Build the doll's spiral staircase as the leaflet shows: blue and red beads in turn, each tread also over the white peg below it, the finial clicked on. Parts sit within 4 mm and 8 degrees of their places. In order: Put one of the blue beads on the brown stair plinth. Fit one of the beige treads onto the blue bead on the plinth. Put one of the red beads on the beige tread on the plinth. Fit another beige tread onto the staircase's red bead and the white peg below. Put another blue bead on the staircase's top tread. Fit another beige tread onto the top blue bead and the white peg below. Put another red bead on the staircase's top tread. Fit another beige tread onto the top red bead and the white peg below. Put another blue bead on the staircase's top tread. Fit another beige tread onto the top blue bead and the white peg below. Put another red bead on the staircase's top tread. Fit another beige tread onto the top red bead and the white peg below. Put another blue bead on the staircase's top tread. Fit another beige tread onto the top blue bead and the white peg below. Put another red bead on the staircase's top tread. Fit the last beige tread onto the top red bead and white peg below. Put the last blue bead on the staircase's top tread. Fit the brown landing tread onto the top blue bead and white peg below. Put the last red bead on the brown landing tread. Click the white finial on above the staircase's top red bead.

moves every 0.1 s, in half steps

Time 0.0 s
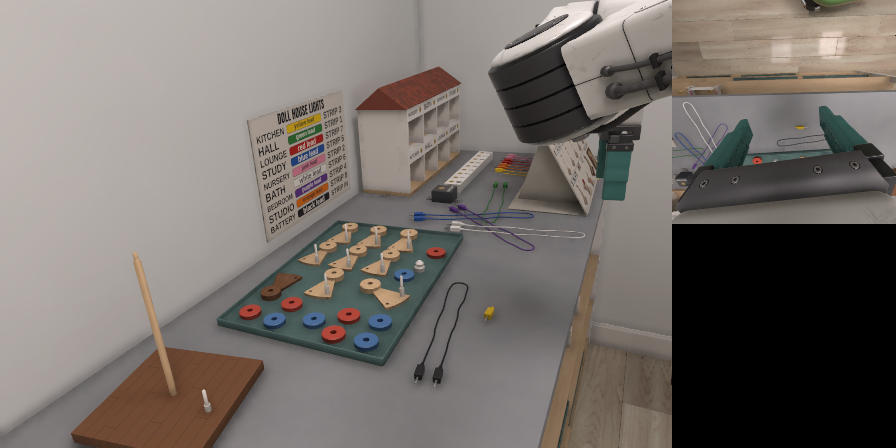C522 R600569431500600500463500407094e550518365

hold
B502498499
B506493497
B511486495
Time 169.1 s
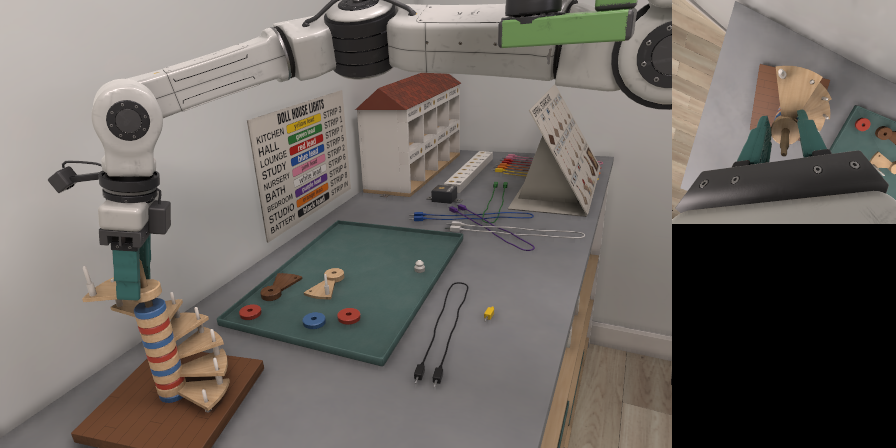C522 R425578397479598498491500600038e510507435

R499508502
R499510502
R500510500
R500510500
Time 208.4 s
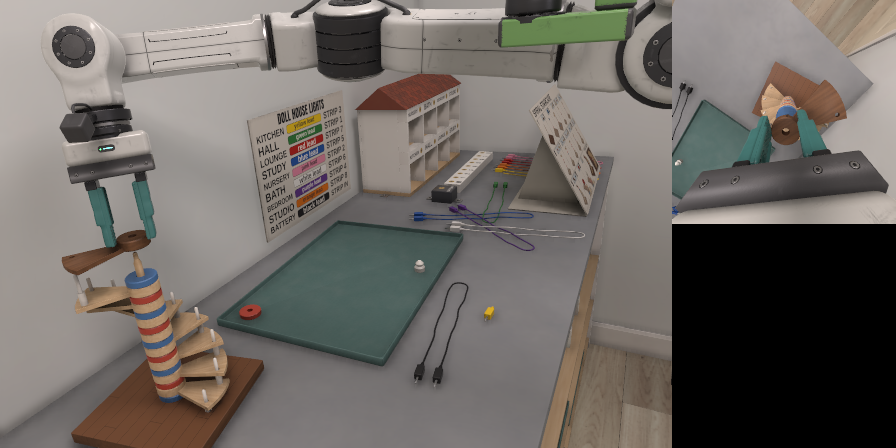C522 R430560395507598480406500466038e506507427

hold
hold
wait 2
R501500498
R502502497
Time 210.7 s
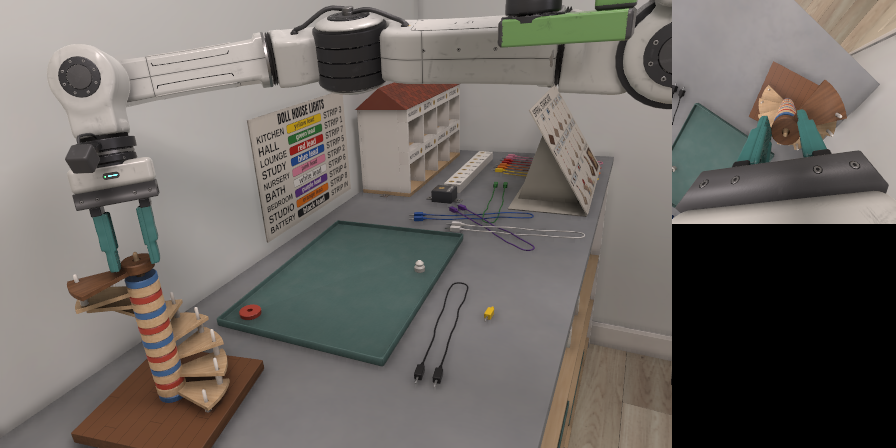C522 R430568394507598480406500467038e506511427

R502510501
R500510500
R500508500500500500514
hold
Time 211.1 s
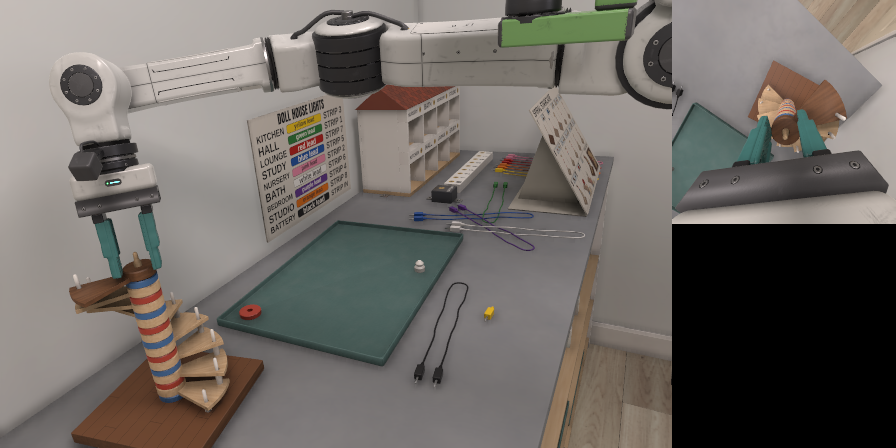C522 R430570394507598480406500466038e506512427

hold
hold
hold
hold
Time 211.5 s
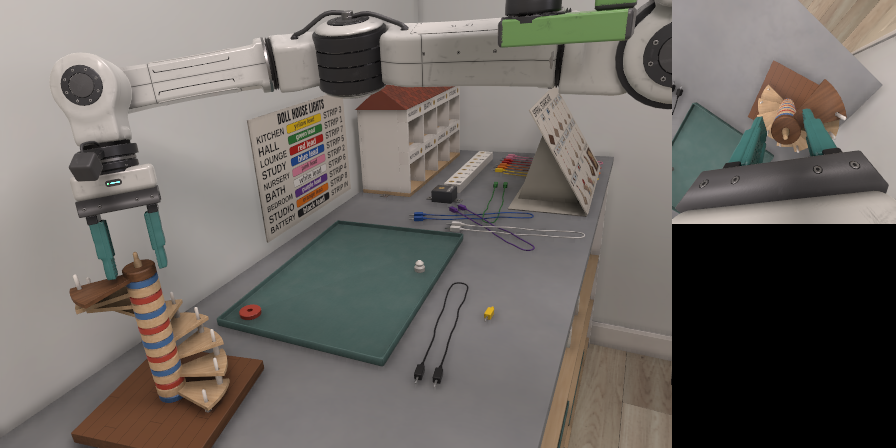C522 R430570394507598480406500466052e506512427

hold
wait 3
R499476506
R499454513499504502500
R500440531496516500500
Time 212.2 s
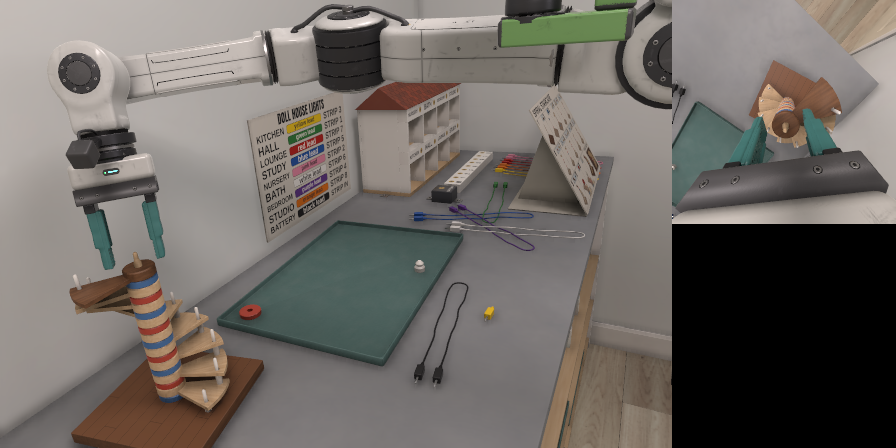C522 R430567395507598480406500466052e506510427

R504446549492530498500
R507472558489542498500
R512500558487548499500
R514522559487550499500
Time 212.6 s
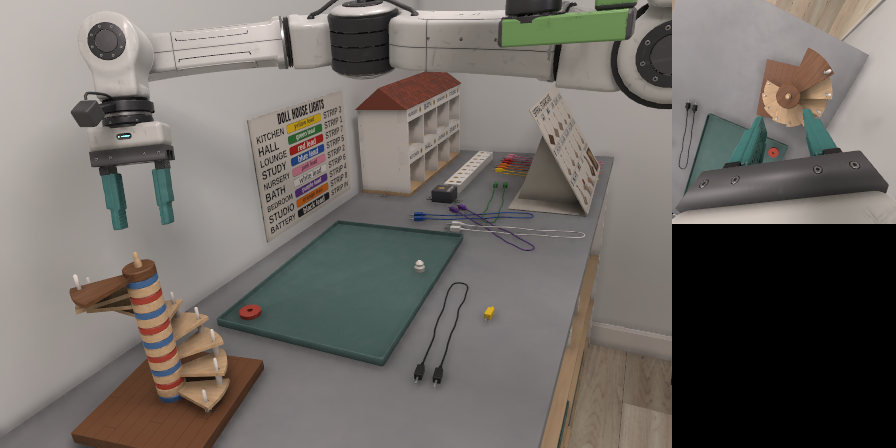C522 R431559407501596472400499495052e512508439

R515532558486550501500e547516574
R515540558486548501500e555524575
R516544559486548503500
R515548558487550506500
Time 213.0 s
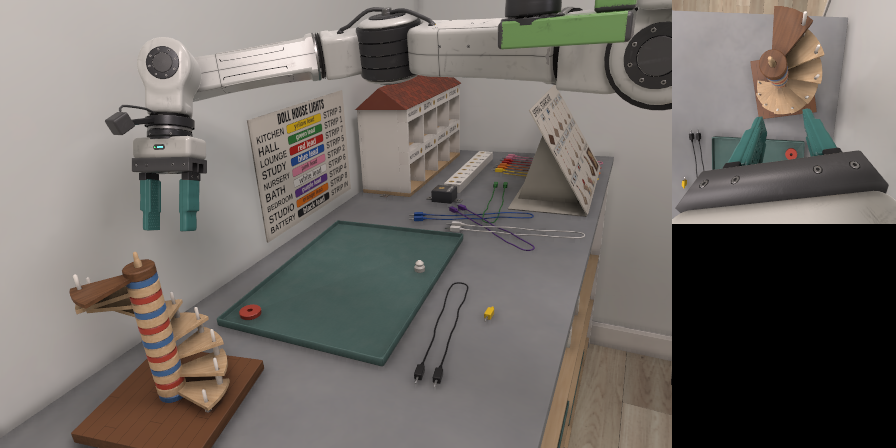C522 R434567419488592464405500531052e523513455

R518556560487550506500
R518556560487550506500
R520560561489550507500
R520564561490548508500
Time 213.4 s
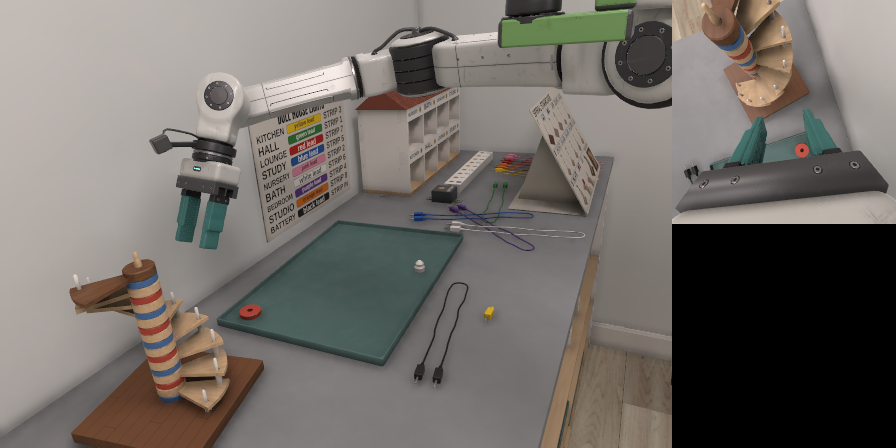C522 R437578431472589463421500561052e537521467

R519568562491548511500
R520574563491550511500
R523576563493548512500
R522576557494544510500
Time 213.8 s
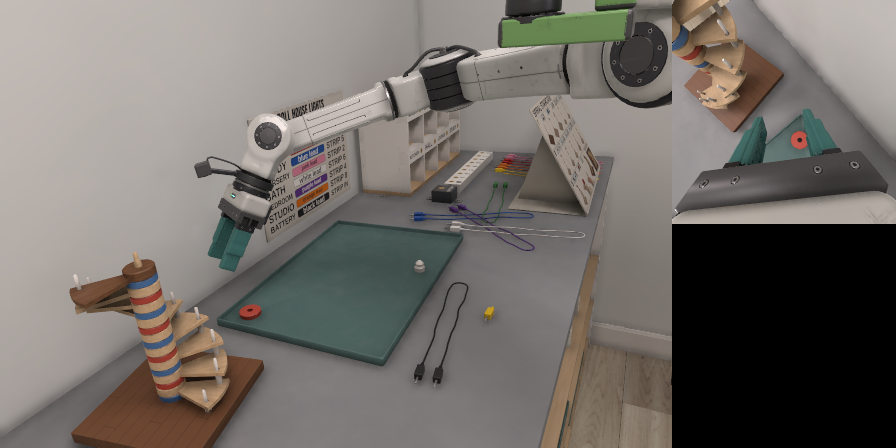C522 R442595446451583473452500588052e551530475

R518570548495536509500
R513556533499524506500
R508540519501512503500
R503520507500506500500
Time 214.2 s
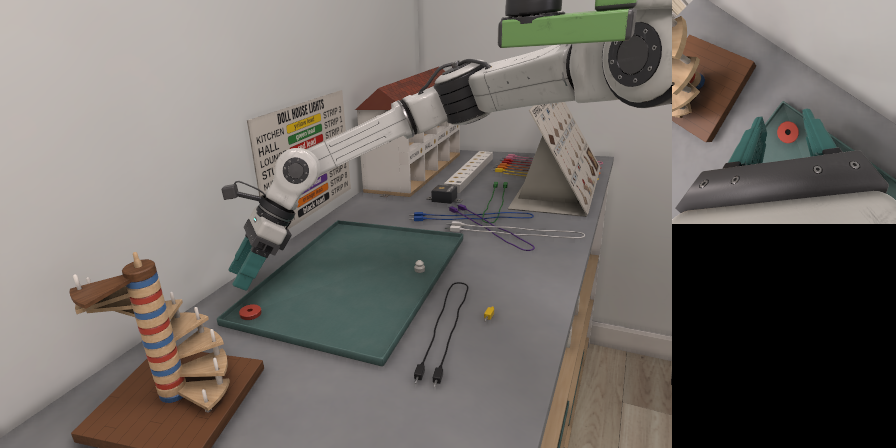C522 R445608453443580482469500595052e557536476

R502506501500502500500
hold
R500500500
hold
hold
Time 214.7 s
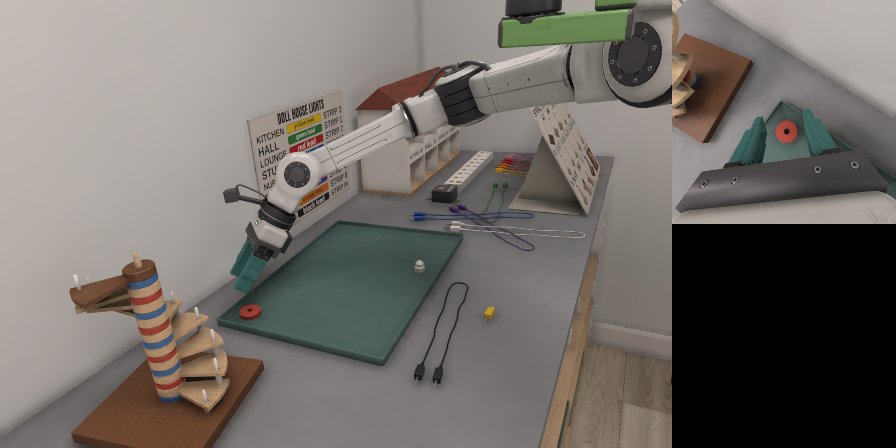C522 R445609454443580482470500595052e557536476

hold
hold
R502518497
R503536495
R502554497
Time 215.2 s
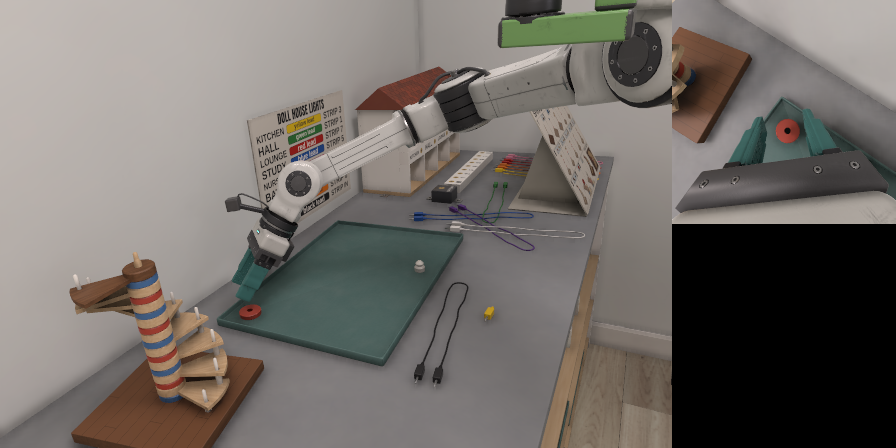C522 R445613453443580482470500595052e556539475

R500558500
R501550498
R500532500
R500516500
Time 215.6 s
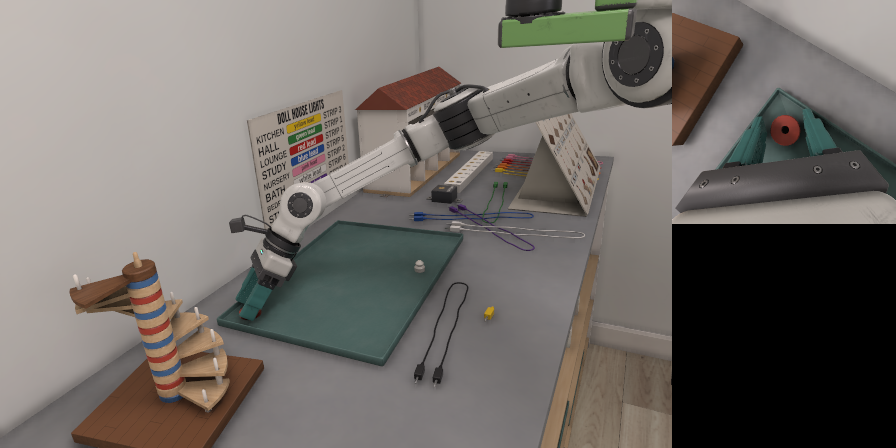C522 R445624453443580482470500595052e556546473

hold
hold
R502498501500500500479
hold
hold
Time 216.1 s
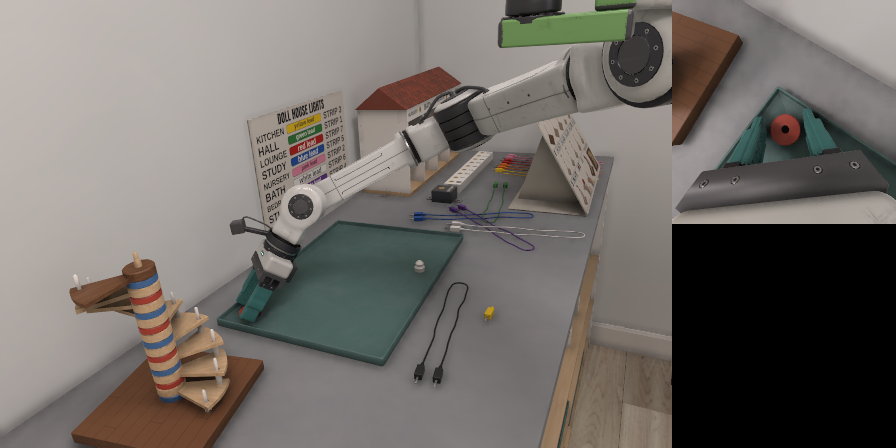C522 R446624453443580482470500595052e556547473

hold
hold
hold
hold
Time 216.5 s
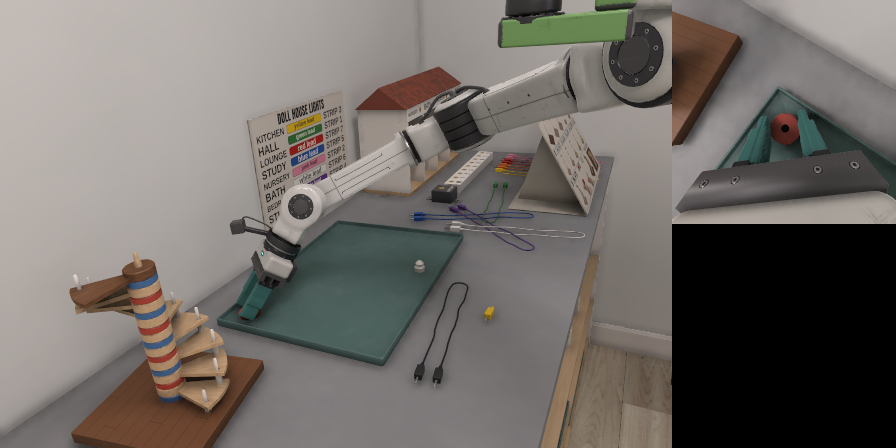C522 R446624453443580482470500595038e556547473

hold
R500500500500500500492
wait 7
R500474500
R498444499
R497410493500498500500
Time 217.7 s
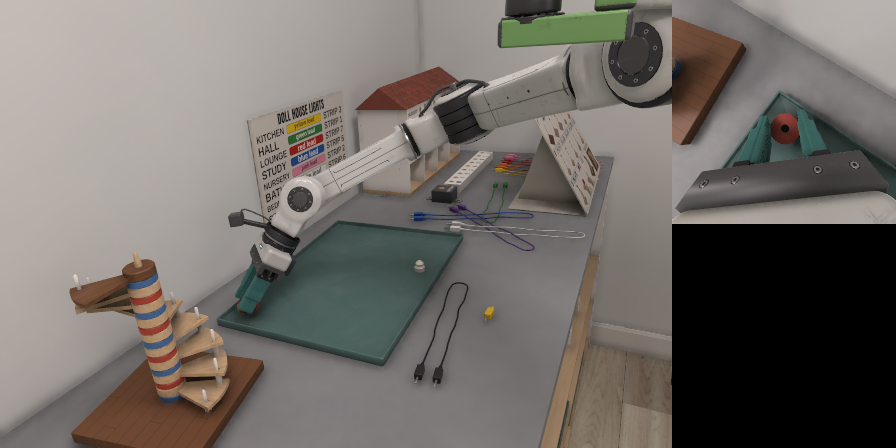C522 R445620453442580482470500595038e556543474

R495390485500494500500
R492378474500488500500
R489378461500482500500
R482382448500478500500
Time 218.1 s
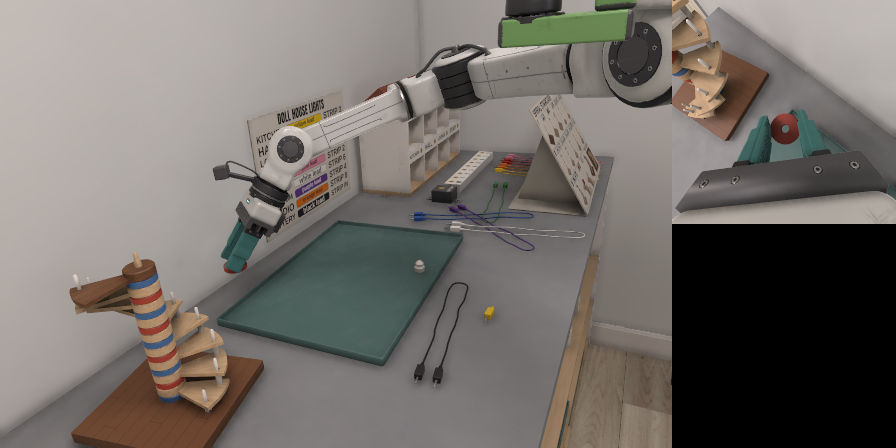C522 R444593448444580478463500593038e555528477

R480386437500476500500
R478392428498476499500
R475400417498474499500
R469414407500474500500
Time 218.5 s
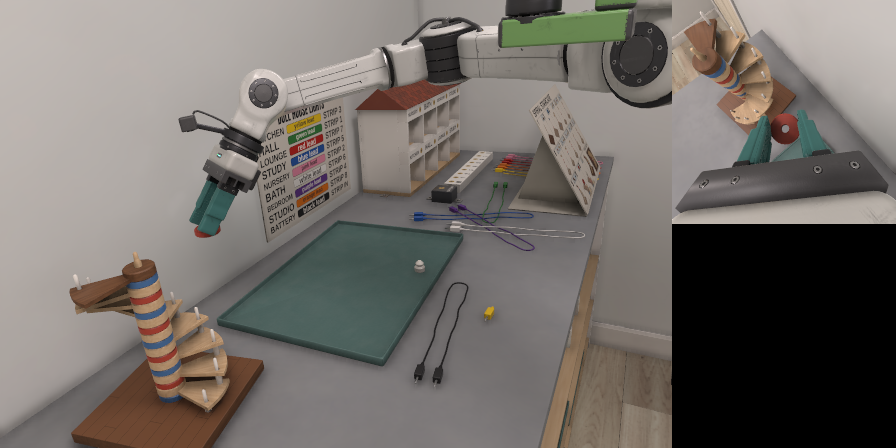C522 R440573435448580469449500586038e548517474

R465430398500476500500
R463448390500480500500
R463466390499484502500
R466486401499488502500
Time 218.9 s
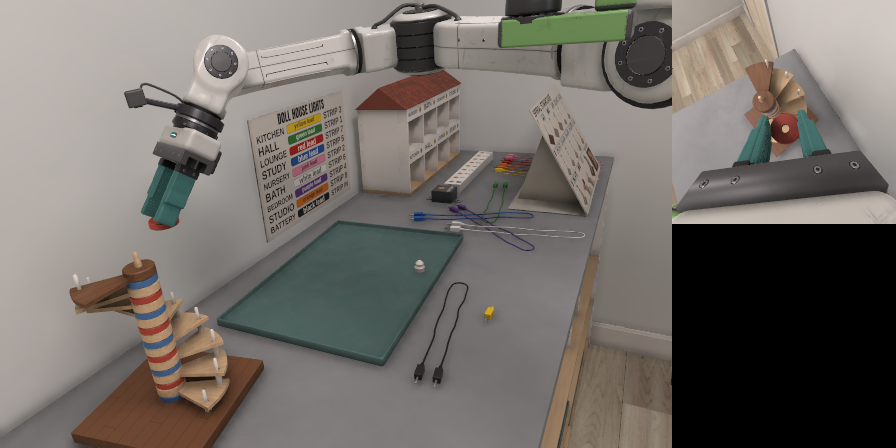C522 R431559409455580460434500575038e534511465

R474502419
R482508445500498500500
R489508468e482496483
R495506485e490494489
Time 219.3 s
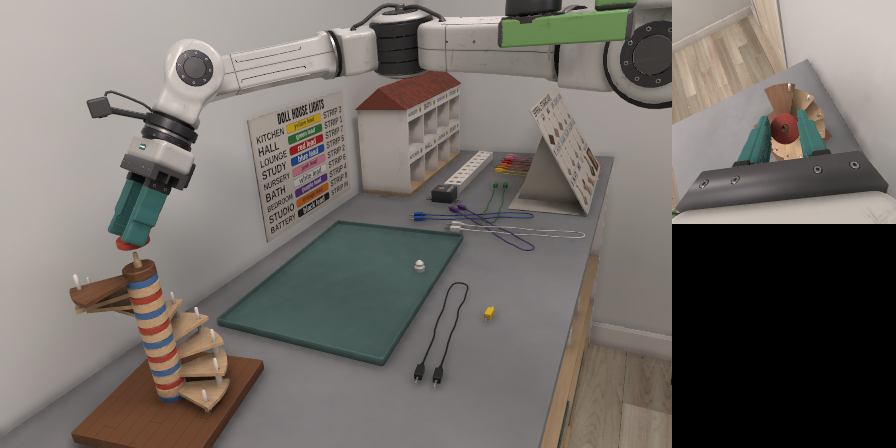C522 R427560397456580459432500573038e526511458

hold
hold
hold
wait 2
R502500501
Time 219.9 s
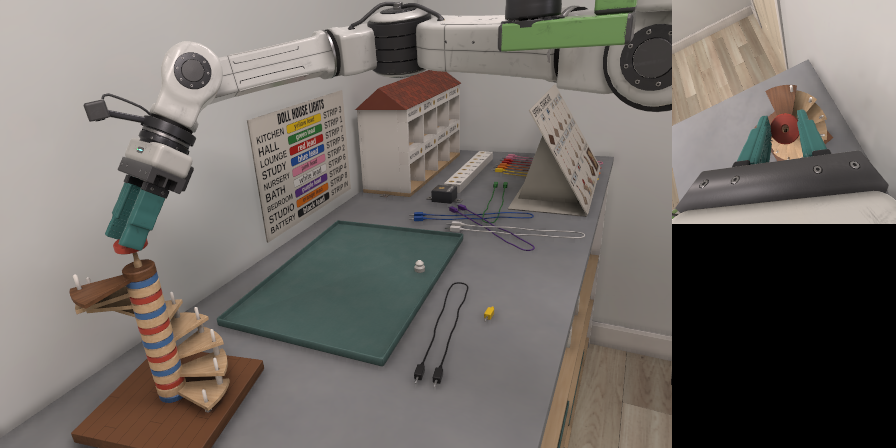C522 R427560396456580459432500573038e526511458

R504502500500498500500
R504514500
R503524499
R500528500
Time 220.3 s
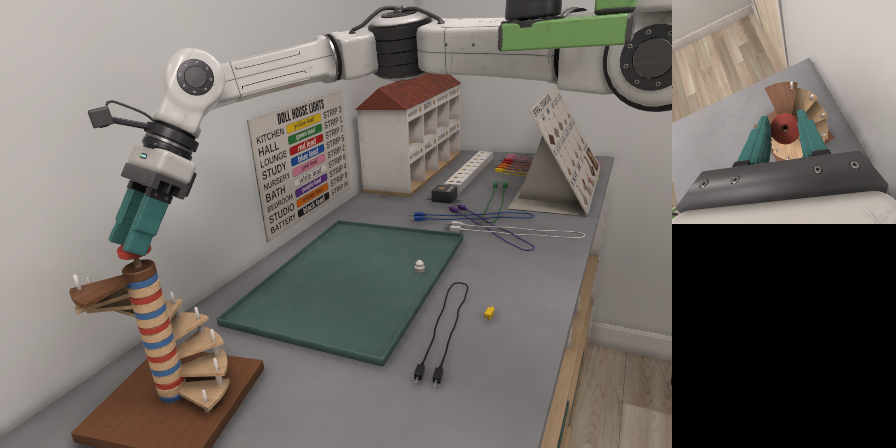C522 R427562396456580459431500573038e526512458

R500526500500500500514
R500518500
hold
hold
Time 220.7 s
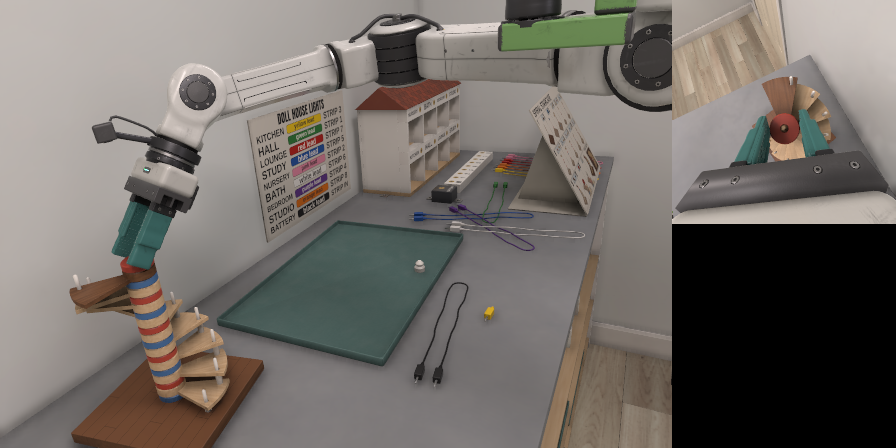C522 R427567396457580458431500572042e526515458

hold
hold
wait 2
R511480509
R526464523
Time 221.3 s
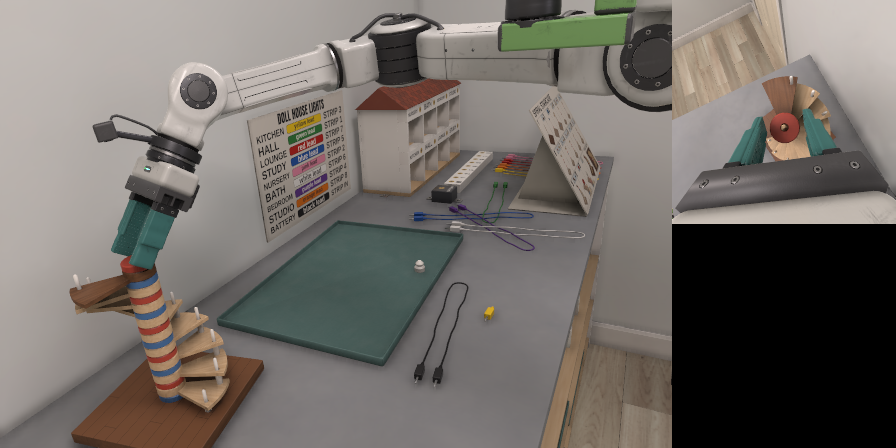C522 R427566396457580459431500572052e527514459

R549456543
R569462560500502500500
R584476571
R590496575
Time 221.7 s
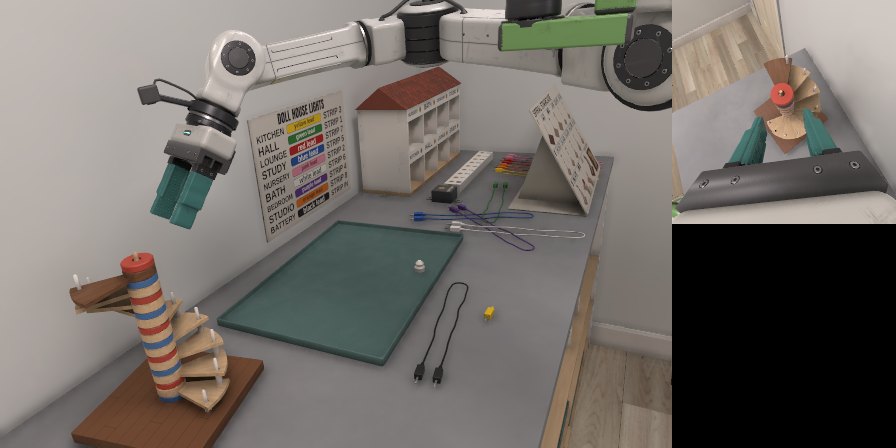C522 R441558409455580459432499573052e541509470

R594514577
R594524577
R592532576498502499500
R591536573500502500484
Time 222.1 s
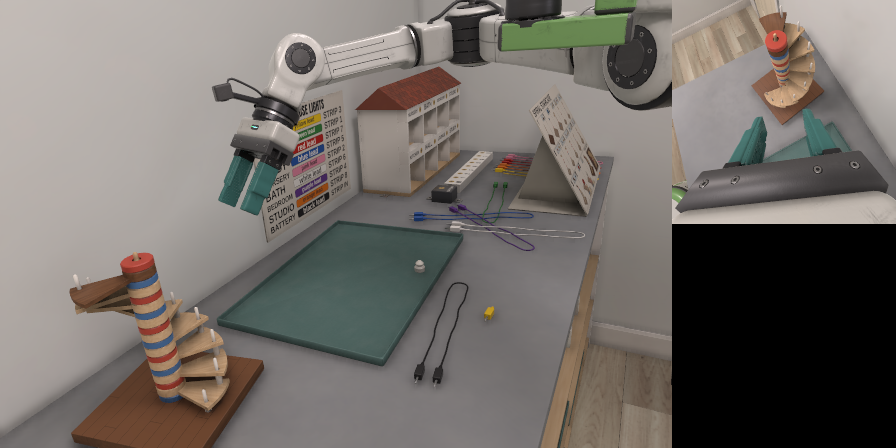C522 R461562425455580459433500574052e564513481

R591540573
R590544572501502498500
R588546571
R588546571
